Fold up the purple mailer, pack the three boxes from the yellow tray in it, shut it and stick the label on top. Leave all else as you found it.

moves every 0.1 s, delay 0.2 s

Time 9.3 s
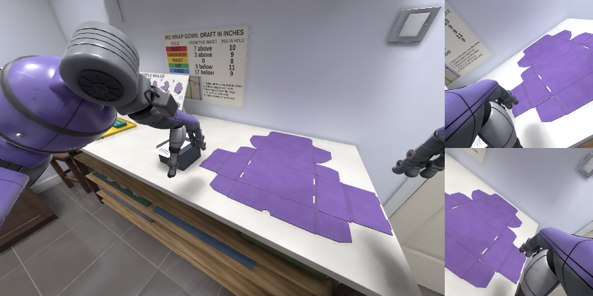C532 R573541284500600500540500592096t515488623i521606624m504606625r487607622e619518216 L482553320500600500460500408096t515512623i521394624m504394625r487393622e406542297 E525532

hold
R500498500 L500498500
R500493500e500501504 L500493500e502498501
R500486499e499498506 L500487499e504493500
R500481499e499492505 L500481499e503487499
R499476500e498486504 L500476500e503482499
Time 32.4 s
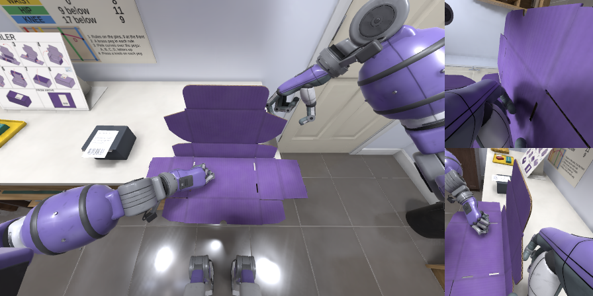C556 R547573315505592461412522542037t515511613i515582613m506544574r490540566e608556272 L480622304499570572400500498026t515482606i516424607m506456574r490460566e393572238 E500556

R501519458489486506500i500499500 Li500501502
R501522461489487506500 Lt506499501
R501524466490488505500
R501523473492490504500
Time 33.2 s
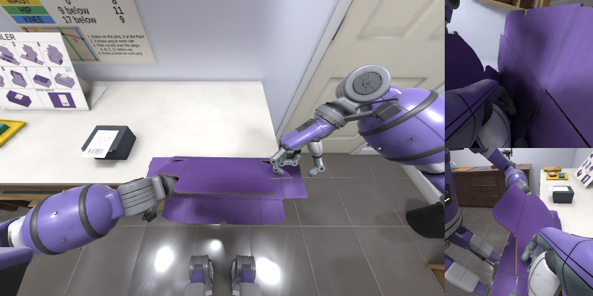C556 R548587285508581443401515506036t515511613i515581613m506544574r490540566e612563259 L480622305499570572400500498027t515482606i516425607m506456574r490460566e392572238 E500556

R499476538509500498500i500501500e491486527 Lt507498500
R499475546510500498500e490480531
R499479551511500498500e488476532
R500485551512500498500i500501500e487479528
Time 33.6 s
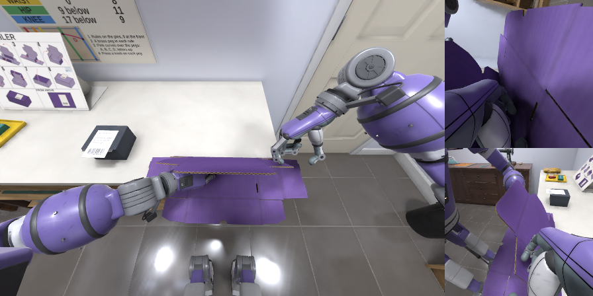C556 R548579297510586450401516507037t515511613i515582614m506544574r490540566e609558269 L480622305499570572400500498027t515482606i516425607m506456574r490460566e392572238 E500556

R500491554512500498500e484484526 Lt508498500
R499498555512500498500
R499505554512500498500i500501499 Li500501502
R501511553512500497500
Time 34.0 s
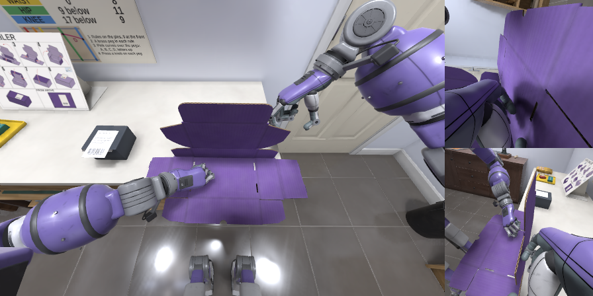C556 R548574319512593464402517510037t515511613i515582614m506544574r490540566e602551281 L480623305499570572400500498026t515482606i516425607m506456574r490460566e392572238 E500556

R508517546510500498500i500500499 L499511500498499501500
R516521538507500499500i500499500
R530522526505500499500 Lt508498500
R539522514504500500500
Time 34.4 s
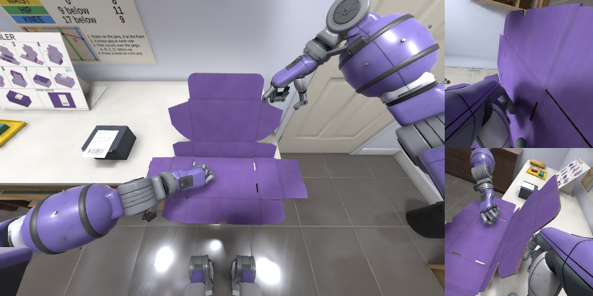C556 R550580341515597479402517512037t515511613i515583613m506544574r490540566e594550287 L480622305499570572400500499027t516482606i516425607m506456574r490460566e393572238 E500556

R534519504506499503500 Lt509498500
R518514497510496507500 Lt509497500
R506511492513495509500 L498511500
R501510490514495509500 Li500500502
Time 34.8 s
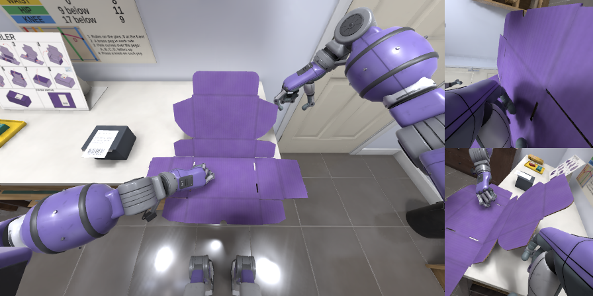C556 R562587344510599488401512511037t515511613i515582613m506544574r490540566e599552282 L480622305499570572400500499027t516482607i516425607m506456574r490460566e392572238 E500556

R499509489515495510500i500501501
R498509489515494510500 Li500500502
R499509490515494510500 Lt508497500
R499510490515494510500
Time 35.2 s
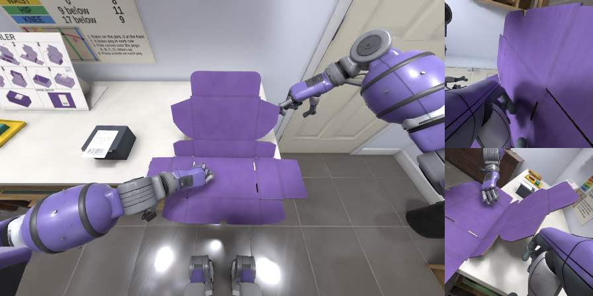C556 R562591340496599510400496504037t515511613i515583614m506544574r490540566e608558270 L480622305499570572400500499026t516482606i516425608m506456574r490460566e392572238 E500556

R499509490515495510500
R499509490515495510500
R500510490515494510500
R500510490515494510500
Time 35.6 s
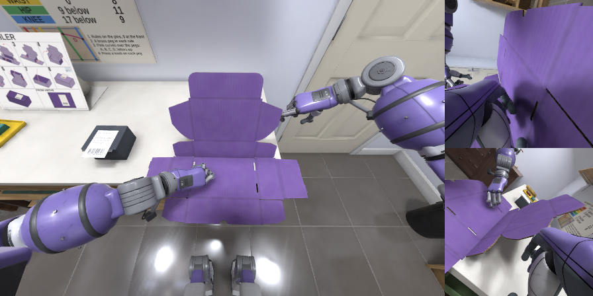C556 R561594337480593530402481494037t515511613i515583614m506544574r490540566e613563258 L480622305499570572400500499026t516482606i516425608m506456574r490460566e392571238 E500556

R499510491515495510500
R499510491515495510500
R499511491515494510500
R499511491515494510500
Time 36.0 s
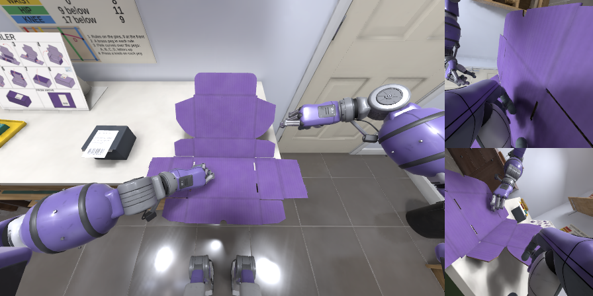C556 R560597333464581547407470481037t515511613i515583614m506544574r490540566e615568247 L480622305499570572400500499026t516482606i516425608m506456574r490460566e392571238 E500556

R497513491514495510500
R493515492512496509500
R481522494508497506500
R471527496504498503500
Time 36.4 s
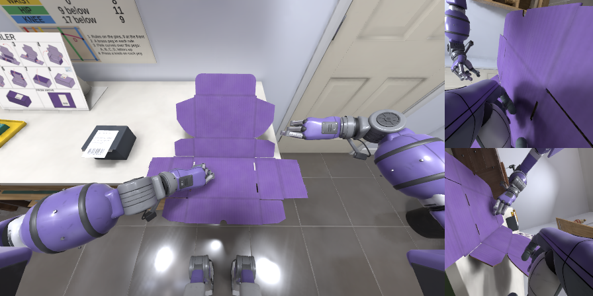C556 R558602329450564558413462468037t515511613i515583614m506544574r490540566e611576240 L480622305499570572400500499026t516482606i516425608m506456574r490460566e392571238 E500556

R477520498
hold
R499501500 L499511500
hold
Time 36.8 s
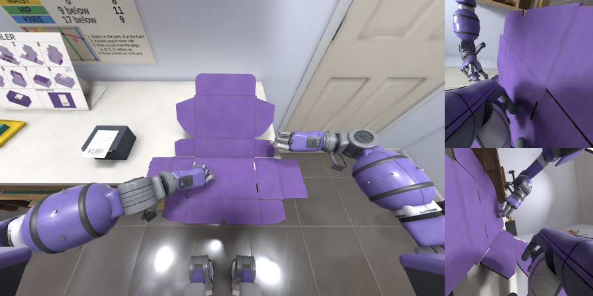C556 R550609328447560560415461465037t515511613i515583614m506544574r490540566e606582239 L480622305499570572400500499026t516482606i516425608m506456574r490460566e393571238 E500556

R499503501t500503496i500497496
R494513504500501500500t501505494i501495493e496503502
R486523506500502500500t501505495
R478517504t501504497i501496497
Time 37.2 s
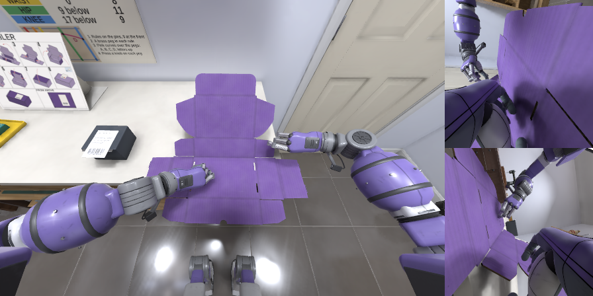C556 R550610328447560560415461465034t515513611i515581612m506544574r490540566e606582239 L480622305499570572400500499026t516482606i516425608m506456574r490460566e392571238 E500556

R473505499t500503499
R478490489497500498500t500507499i501493499m500500498r500500498
R485482480493500497500t500502500i500499500m501500500r499500500
R486478477491500497500t501500500m500500501r500500501
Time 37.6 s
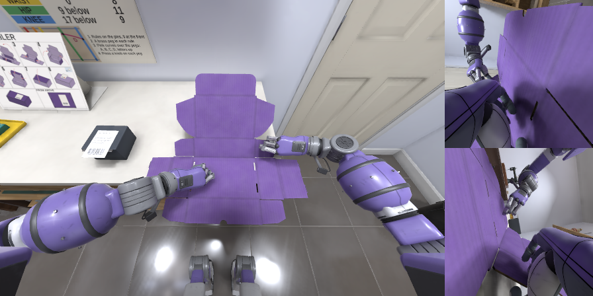C556 R541615328448561561414461466027t516518607i516576607m506544574r490540566e603585239 L480623305499570572400500499026t516482606i516425608m506456574r490460566e392572238 E500556

R479480478491499497500t501498500r500500501
R472486482493499497500t500499500
R467493486497500496500e504495506
R464502492499501495500 Lt508496501
